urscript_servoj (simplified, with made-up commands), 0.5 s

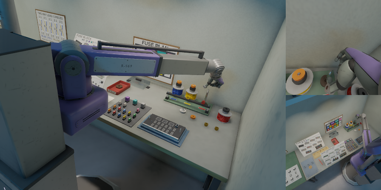R joints 37 84 252 27 -51 -12, 771 -418 153, 16 30 -94, 88 -48 0, 33, tips 15 12 110, 15 83 111, 7 36 87, -8 31 78, -18 32 70. Torso joints 689. Base. Camera -396 -541 656, 77 40 -49, 50 -86 10
servoj([0.6429, 1.4738, 0.252, 0.4723, -0.8930, -0.2146])
rq_move(165)
set_thumb([0.015, 0.012, 0.110])
set_index([0.015, 0.083, 0.111])
set_middle([0.007, 0.036, 0.087])
set_ring([-0.008, 0.031, 0.078])
set_little([-0.018, 0.032, 0.070])
set_torso([0.689])
set_base([0.000, 0.000, 0.0000])

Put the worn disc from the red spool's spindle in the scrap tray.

servoj([0.6434, 1.4302, 0.256, 0.4890, -0.8539, -0.2401])
rq_move(164)
set_index([0.015, 0.084, 0.111])
set_middle([0.007, 0.036, 0.086])
set_little([-0.018, 0.032, 0.071])
